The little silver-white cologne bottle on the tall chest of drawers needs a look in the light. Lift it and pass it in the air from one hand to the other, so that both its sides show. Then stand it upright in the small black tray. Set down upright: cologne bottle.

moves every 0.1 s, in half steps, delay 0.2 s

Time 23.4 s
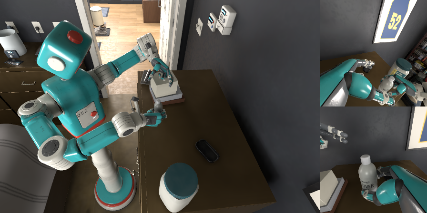C549 R505625353519550585598500479024t510515582i516548583m504549583r493529537l486528533e431622307 L506603367482549415402485512063t510508581i516431582m504430583r493474544l485475540e483616440

L500514494514510486500
L500510496510506488500
L498506498506504494500
L496502498502502498500
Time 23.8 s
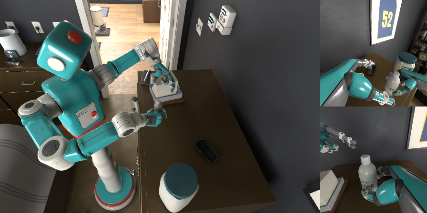C549 R505625353519550585598500479024t510515582i516548583m504549583r493529537l486528533e431622307 L507607365483562423402497520063t510508581i516431582m504430583r493474544l485475540e483615439

hold
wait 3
L494498500
L492498500
L492498500
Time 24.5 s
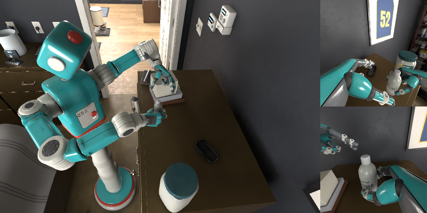C549 R505625353519550585598500479024t510515582i516548583m504549583r493529537l486528533e431622307 L508608365483564425402500521063t510508581i516431582m504430583r493474544l485475540e484615439

hold
L494498500
hold
Lt500499500i500501500m500501500
L494508490t500493501i500507501m500505500
L489522474t500493501m500506500
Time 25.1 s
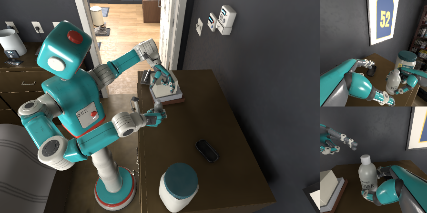C549 R505625353519550585598500479024t510515582i516548583m504549583r493529537l486528533e431622307 L507608365483564425402500521063t510508581i516431582m504430583r493474544l485475540e483615439

L487532462t500494500i500506500m500505500
L487536456t500496500i500504500m500505500
L487532460502500498500t500495500i500504500m500505500
L487526468t500496500i500504500m500505500
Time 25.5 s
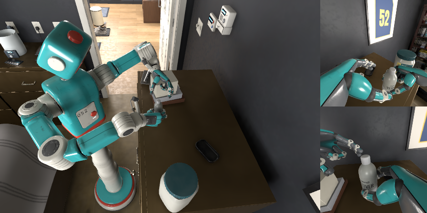C549 R505625353519550585598500479024t510515582i516548583m504549583r493529537l486528533e431622307 L507612362483564425402500521055t510501582i516437583m504435583r493474544l485475540e485615437

L490516480t500496500i500501500m500501500r500500499
L494506492t500490500i500504500m500504500l501499499
Lt500496500i500502500m500502500
Lt499500500i500501500
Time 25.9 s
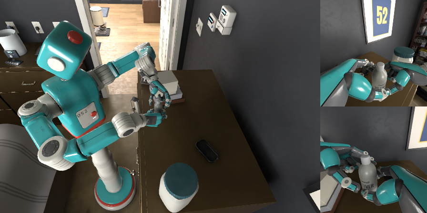C549 R505625352519550585598500479024t510515582i516548583m504549583r493529537l486528533e431622307 L505618354484565426402500521044t510496582i516442583m504441583r493474544l485475540e487614434

Lt500496500i500504500m500505500l500500501
Lt500496500
Lt500496500i500505500m500505500
Lt500496500i500505500m500505500
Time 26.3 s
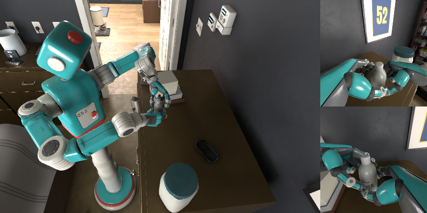C549 R505625353519550585598500479024t510515582i516548583m504549583r493529537l486528533e431622307 L505619353484565426402500521038t510492582i516444583m504443583r493474543l486474539e487614434

Lt500496500i500506500m500505500
Lt500498500i500506500m500505500
Lt500496499i500502499m500502499
Lt501489497i499504498m500504498r500499499l500500499
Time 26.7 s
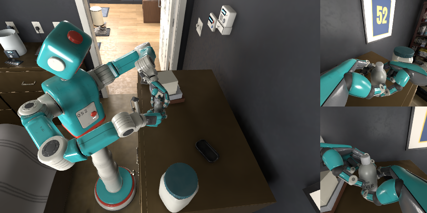C549 R505625353519550585598500479024t510515582i516548583m504549582r493529537l486528533e431622307 L505619353484565426402500521026t510487582i516451583m504450583r493474543l486474540e487614434

Lt502482495i499507498m500506498r500500498l500500498
Lm500507498l501500498
Li499509499r500500498
Lm500508498r500500498l501500498
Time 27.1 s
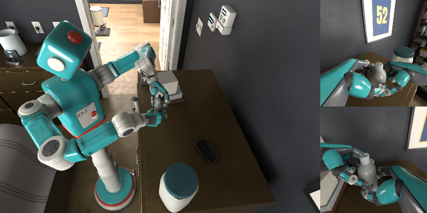C549 R505625353519550585598500479024t510515582i516548583m504549582r493529537l486528533e431622307 L505619353484565426402500521024t510486582i516452582m504451582r493473542l486474539e487614434

Li499509498
Lr500500498
hold
Rt501512497i499495499m501494499 Li499508498m500507498r500500498l500500498
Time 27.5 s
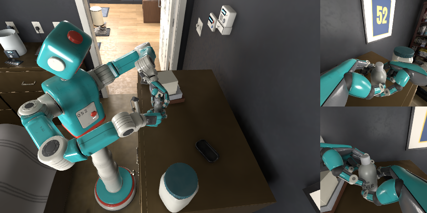C549 R505625353519550585598500479024t510515582i516548583m504549582r493529537l486528533e431622307 L505619353484565426402500521024t510486582i516452583m504452583r493474540l486474536e487614434

Rt500504500i500498500m500498500
Rt500499500i500501500m500501500
Rt500497500i500503500m499503500
Rt500494500i500505500m500505500
Rt500491500i500508500m500508500r500500501l500500501
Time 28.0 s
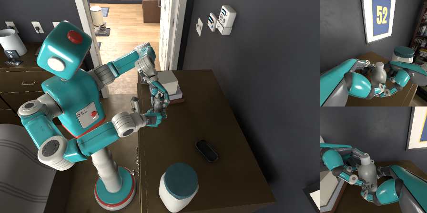C549 R505625353519550585598500479027t510513582i516549583m504550583r493529537l486528533e431622307 L505619353484565426402500521024t510486582i516452583m504452583r494474538l486474534e487614434

Rt500493500i500505500m500505500r500499503l500499503
Rt500497500l501498504
R494498496t500493500i500507500m500506500r500499504l500499502
R490494482t500488499i500513500m500513500l500499502
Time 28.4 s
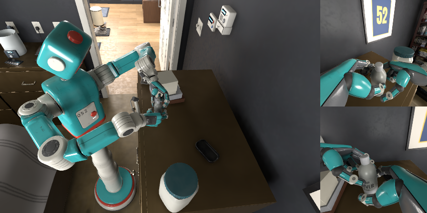C549 R505625353519550585598500479042t510505582i516556583m504557583r493528538l485528534e431622307 L505619353484565426402500521024t510486582i516452583m504452583r494474538l486474534e487614434

R485490462l500499502 L498498502
R481484440r500500501 L510498512498496500500
R478480424r500500501 L528498515498488500500
R478480418l501500501 L554498499498474500500
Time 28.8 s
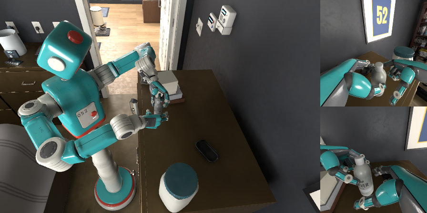C549 R504624349519550585598500478064t510494582i516568582m504568583r493527542l486526538e430622306 L505619354484565426402500521024t510486582i516452583m504452583r494474538l486474534e487614434

R478482420r500500501 L576500474498462498500e517470454
R481484434 L585502458498454498500
R485488452 L587504454498448498500
R490494476r500499500 L583516458498446498500
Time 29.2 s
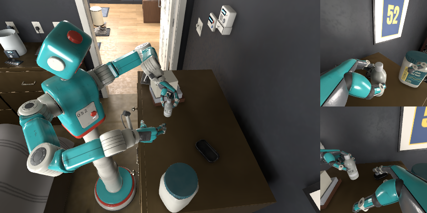C549 R501621334519550585598500479064t510493581i516569582m504570583r493527543l486525539e425623302 L514618354494564423400500508024t510486582i516452583m504452583r494474538l486474534e488612431

L577528464498446498500
L571542473496446498500
L566554477496446496500
L562568481498446496500
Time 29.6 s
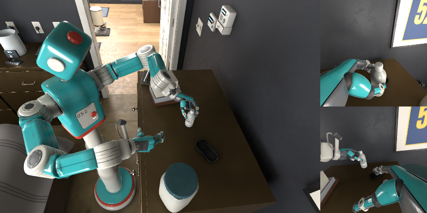C549 R499619325519549585598500479064t510493581i516569582m504570583r493527543l486525539e424623302 L534621345522563426404501472024t510486582i516452583m504452583r494474538l486474534e492608415

L556580485498446498500
L548586487496450498500
L538586491498456498500
L518574496498470498500
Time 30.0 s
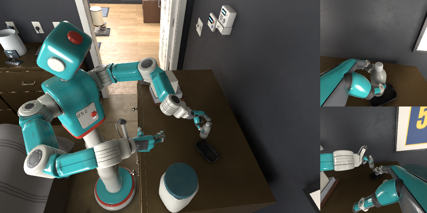C549 R499619326519550585598500479064t510493581i516569582m504570583r493526543l486525539e424623302 L552636340553561441425501434024t510486582i516452583m504452583r493474538l486474534e494613396

L500556500498484498500
L492530504
hold
hold
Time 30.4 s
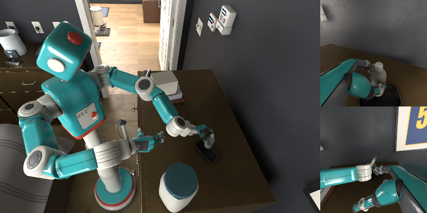C549 R499619325519549585598500479064t510493581i516569582m504570583r493526543l486525539e424623301 L558652339566560454442501419024t510486582i516452583m504452583r494474538l486474534e491624382

hold
hold
hold
L492498506
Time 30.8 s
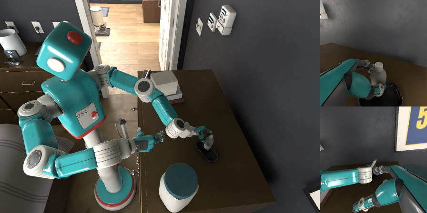C549 R499619326519550585598500479064t510493581i516569582m504570583r493526543l486525539e424623302 L558653339566559454442501418024t510486582i516452583m504452583r494474538l486474534e491625381

R494500504 L492498508
hold
L492496508
hold
L492498504
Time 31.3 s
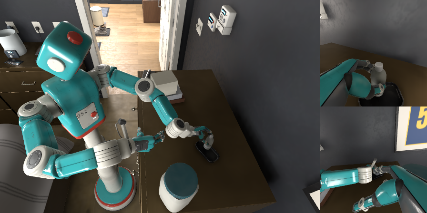C549 R499619326519550585598500479064t510493581i516569582m504570583r493526543l486525539e424623301 L558653339566559454442501418024t510486582i516452583m504452583r494474538l486474534e491625382

hold
L492500504
L492504504
L492506504502500502500
L494508504
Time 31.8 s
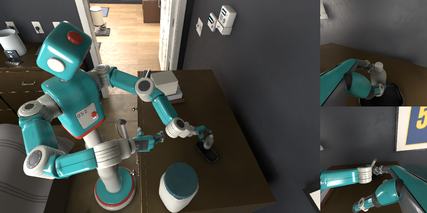C549 R499619326519550585598500479064t510493581i516569582m504570583r493526543l486525539e424623301 L558653339566559454442501418024t510486582i516452583m504452583r494474538l486474534e491625382

L494508504
L492508504500500502500
L492508504
L492508504
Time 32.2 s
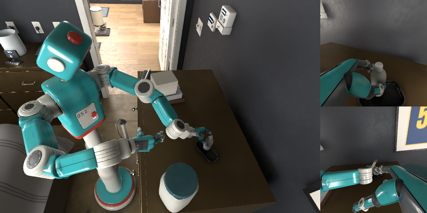C549 R499619326519550585598500479064t510493581i516569582m504570583r493526543l486525539e424623301 L558655339565560455442501418024t510486582i516452583m504452583r494474538l486474534e491626381

L492508506500500502500
L492506506
L492506504
L492508504
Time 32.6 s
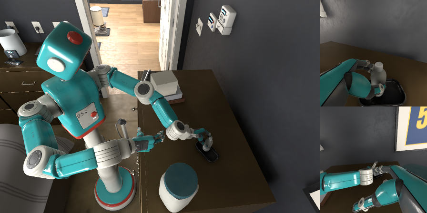C549 R499619326519550585598500479064t510493581i516569582m504570583r493526543l486525539e424623301 L558657339565561455442500418024t510486582i516452583m504452583r494474538l486474534e490628380

L492508506502500500500
L492508506
L490508506
L490508506
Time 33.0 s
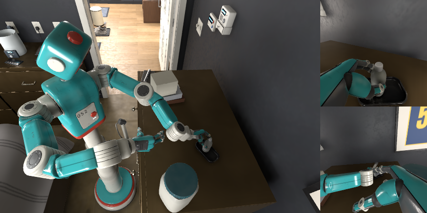C549 R499619326519550585598500479064t510493581i516569582m504570583r493526543l486525539e424623301 L558660339564562455442500418024t510486582i516452583m504452583r494474538l486474534e490629379

L492496506
hold
hold
hold
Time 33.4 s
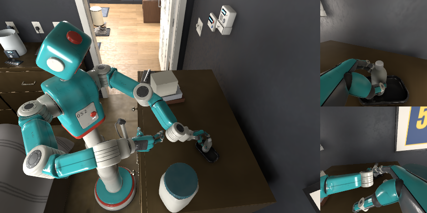C549 R498619326519550585598500479064t510493581i516569582m504570583r493526543l486525539e424623302 L558660339564562455442501418024t512485582i516452583m504452583r494474538l486474534e490630379

hold
hold
Lt500491498i499505499m500504499
Lt500499500i500501500m500501500
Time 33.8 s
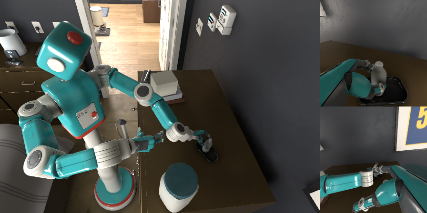C549 R499619326519550585598500479064t510493581i516569582m504570583r493526543l486525539e424623301 L558660339564562455442501418024t511485582i516452583m504452583r493474538l486474534e490629379

Lt500502500i500498500m500498500
Lt500503500i500496500m500496500
Lt500509500i500491500m500491500r500500501l500500501
Li500493500m500493500r500500502l500500502
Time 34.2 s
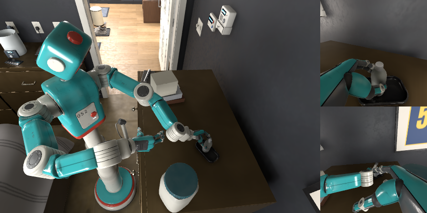C549 R499619326519550585598500479064t510493581i516569582m504570583r493526543l486525539e424623301 L558660339564562455442501418027t511487582i516451583m504451583r494474538l486474534e490629379

Lt499505500i500496500m500496500r500500504
Lr500499503l500500503
L486492508t499510500i500491500m500490500r500500502
L474478517t500513499i500490500m500487500r500500502l500500502
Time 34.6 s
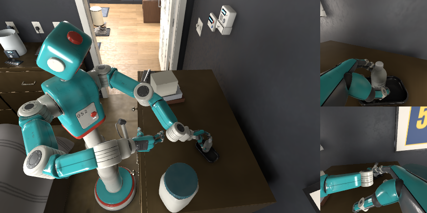C549 R499619326519550585598500479064t510493581i516569582m504570583r493526543l486525539e424623301 L558660339564562455442501418042t511495582i516443583m504443583r494474540l486474536e490629379

L463458529i500490499
L453436535
L453418535
L457410529
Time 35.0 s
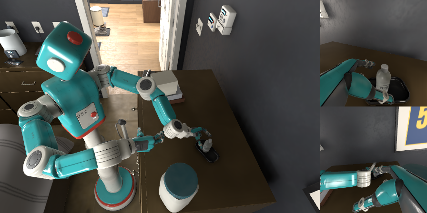C549 R499619325519549585598500479064t510493581i516569582m504570583r493526543l486525539e424623301 L554656341564562455442501418063t510507582i516432583m504431583r494474543l486474539e493624386

L464416523l500500501
L472432517
L482454510
L490478504
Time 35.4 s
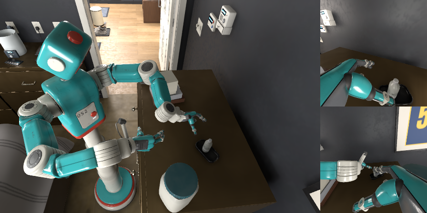C549 R499619326519550585598500479064t510493581i516569582m504570583r493526543l486525539e424623302 L547640347564562455442501418063t510508581i516430582m504430583r494474543l486474539e494613397

hold
hold
hold
L494498502
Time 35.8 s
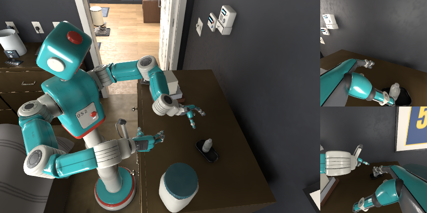C549 R499619326519550585598500479064t510493581i516569582m504570583r493526543l486525539e424623302 L544633349564562455442501418063t510508581i516430582m504430583r494474543l486474540e493610399

hold
hold
hold
hold
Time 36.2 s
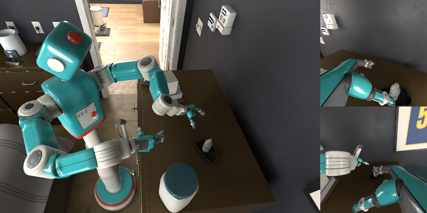C549 R499619326519550585598500479064t510493581i516569582m504570583r493526543l486525539e424623302 L544633349564562455442501418063t510508581i516430582m504430583r494474543l486474540e493610399

hold
hold
hold
hold
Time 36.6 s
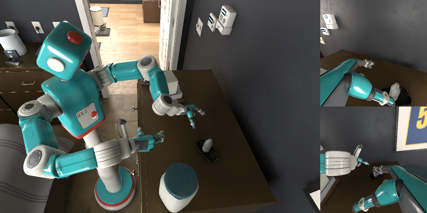C549 R499619326519550585598500479064t510493581i516569582m504570583r493526543l486525539e424623302 L544633349564562455442501418063t510508581i516430582m504430583r494474543l486474540e493610399

done
